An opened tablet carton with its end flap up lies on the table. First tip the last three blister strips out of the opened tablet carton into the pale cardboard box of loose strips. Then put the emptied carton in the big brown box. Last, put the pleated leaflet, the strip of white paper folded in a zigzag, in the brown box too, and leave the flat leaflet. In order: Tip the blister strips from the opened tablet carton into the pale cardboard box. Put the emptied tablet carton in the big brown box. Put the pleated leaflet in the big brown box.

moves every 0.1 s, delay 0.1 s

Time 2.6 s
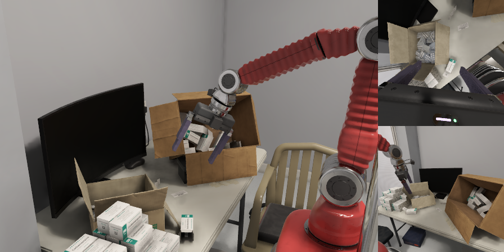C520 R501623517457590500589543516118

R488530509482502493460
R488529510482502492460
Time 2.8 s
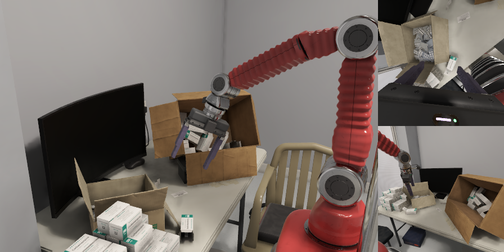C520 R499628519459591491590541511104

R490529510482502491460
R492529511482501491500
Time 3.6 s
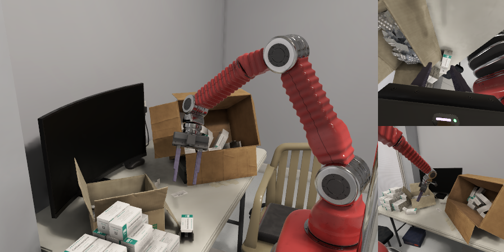C520 R496653527487585449599514497060

R508518507491499490500
R508513506494499493500
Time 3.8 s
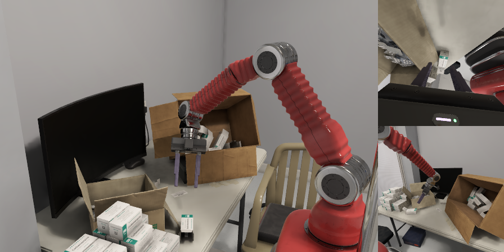C520 R498659529496581441600504498060

R505507503497499496500
hold
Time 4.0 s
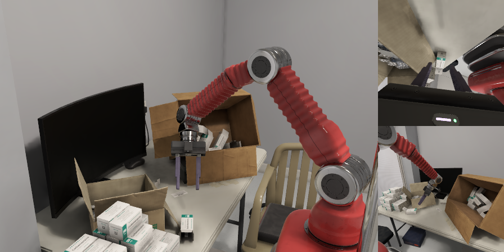C520 R499660530498579439600501498060

hold
R500498499500500500500
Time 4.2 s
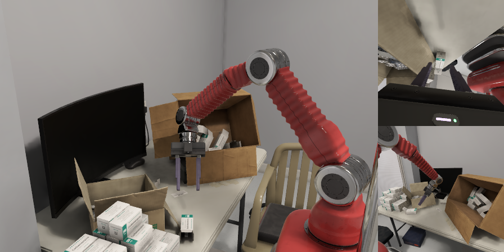C520 R499661530499579439600500499060

hold
R500501499500500500497
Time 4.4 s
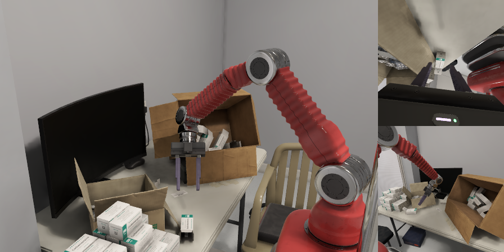C520 R499661530499579438600500499060

R500508494500501500500
R499516488
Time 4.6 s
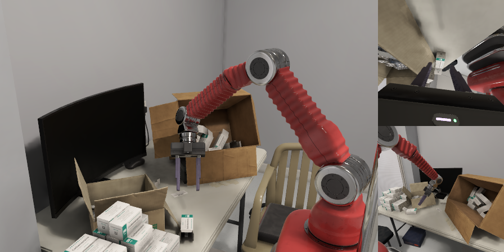C520 R499661530499579439600500499060

R498523481
R498528478500501501497
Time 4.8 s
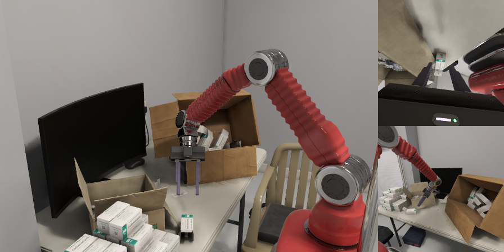C520 R499667525499579438600500498057

R500529477
R500526478500501500497
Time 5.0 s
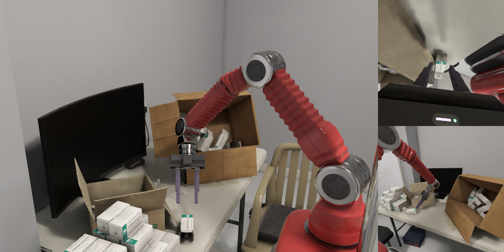C520 R498672522498579438600500497054

R501522481
R502518485500500500500
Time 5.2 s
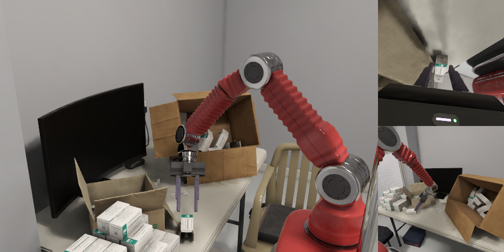C520 R499678517498579438600500497051

R502514488
R503510491
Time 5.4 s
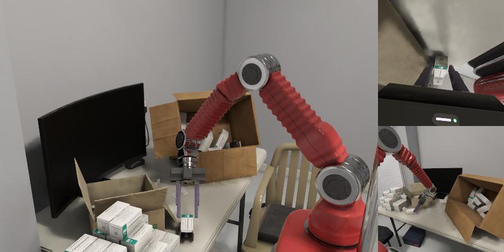C520 R499681515498579438600500497051

R502505495
hold
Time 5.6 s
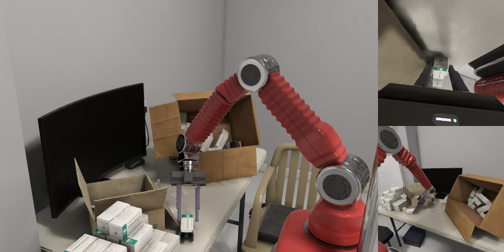C520 R499683513498579438600500497051

hold
R500499500500500500497
